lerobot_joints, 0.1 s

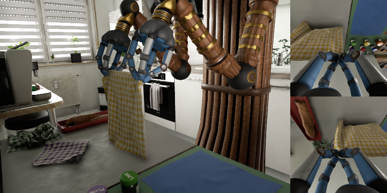R joints -53 19 42 126 -18 -111 -45, 653 -105 1027, 46 0 -89, 63 70 32, 7, tips 0 -14 177, 12 0 175, -1 12 175, -9 0 173. L joints -1 15 -16 126 -4 -114 -31, 654 135 1027, 46 0 -89, -63 71 -32, 5, tips 0 12 176, 12 0 176, -1 -12 175, -9 0 173. Torso joints 434. Base. Camera 1007 630 1100, -58 -79 -22, -80 60 -5
{"right_j1.pos": -53.2, "right_j2.pos": 19.1, "right_j3.pos": 41.7, "right_j4.pos": 125.7, "right_j5.pos": -18.2, "right_j6.pos": -110.9, "right_j7.pos": -45.5, "right_grip.pos": 3, "right_thumb_x.pos": 0.0, "right_thumb_y.pos": -14.2, "right_thumb_z.pos": 176.7, "right_index_x.pos": 11.9, "right_index_y.pos": 0.1, "right_index_z.pos": 174.9, "right_middle_x.pos": -1.4, "right_middle_y.pos": 12.2, "right_middle_z.pos": 175.4, "right_ring_x.pos": -8.8, "right_ring_y.pos": -0.4, "right_ring_z.pos": 173.3, "left_j1.pos": -0.5, "left_j2.pos": 15.2, "left_j3.pos": -15.8, "left_j4.pos": 126.3, "left_j5.pos": -4.2, "left_j6.pos": -114.2, "left_j7.pos": -31.1, "left_grip.pos": 2, "left_thumb_x.pos": 0.0, "left_thumb_y.pos": 12.1, "left_thumb_z.pos": 176.3, "left_index_x.pos": 12.3, "left_index_y.pos": -0.5, "left_index_z.pos": 176.1, "left_middle_x.pos": -1.5, "left_middle_y.pos": -12.3, "left_middle_z.pos": 175.4, "left_ring_x.pos": -8.7, "left_ring_y.pos": 0.4, "left_ring_z.pos": 173.2, "t1.pos": 433.7, "forward.pos": 0.0, "left.pos": 0.0, "turn_left.pos": 0.0}

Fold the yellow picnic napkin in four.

{"right_j1.pos": -50.7, "right_j2.pos": 23.2, "right_j3.pos": 40.4, "right_j4.pos": 123.2, "right_j5.pos": -20.7, "right_j6.pos": -111.8, "right_j7.pos": -47.8, "right_grip.pos": 0, "right_thumb_x.pos": 0.0, "right_thumb_y.pos": -7.0, "right_thumb_z.pos": 172.3, "right_index_x.pos": 1.6, "right_index_y.pos": 0.1, "right_index_z.pos": 169.1, "right_middle_x.pos": -0.3, "right_middle_y.pos": 2.0, "right_middle_z.pos": 168.9, "right_ring_x.pos": -1.8, "right_ring_y.pos": -0.4, "right_ring_z.pos": 169.3, "left_j1.pos": -0.7, "left_j2.pos": 18.8, "left_j3.pos": -15.3, "left_j4.pos": 123.9, "left_j5.pos": -3.0, "left_j6.pos": -115.7, "left_j7.pos": -30.8, "left_grip.pos": 0, "left_thumb_x.pos": 0.0, "left_thumb_y.pos": 4.7, "left_thumb_z.pos": 172.4, "left_index_x.pos": 0.0, "left_index_y.pos": 0.0, "left_index_z.pos": 169.0, "left_middle_x.pos": 0.0, "left_middle_y.pos": -2.5, "left_middle_z.pos": 169.0, "left_ring_x.pos": -2.5, "left_ring_y.pos": 0.0, "left_ring_z.pos": 169.5, "t1.pos": 433.6, "forward.pos": -0.1, "left.pos": 0.0, "turn_left.pos": 0.0}
